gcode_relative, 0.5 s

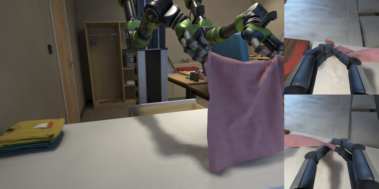R 782 -179 1125, 74 1 -67, 13 -98 13, 0, tips 0 0 144, 12 9 142, -12 6 147. L 805 74 1110, 74 -6 -67, -9 -100 0, 0, tips 0 6 144, 12 -5 146, -12 -3 147. Base. Camera 1226 -517 1149, -92 30 -24, 32 95 -4

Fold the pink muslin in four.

T1 G91 G1 X-67.1 Y6.0 Z-29.7 A0.0 B2.2 C0.0 S0.0
T2 G91 G1 X-68.1 Y6.1 Z-30.3 A0.0 B2.4 C0.0 S0.0
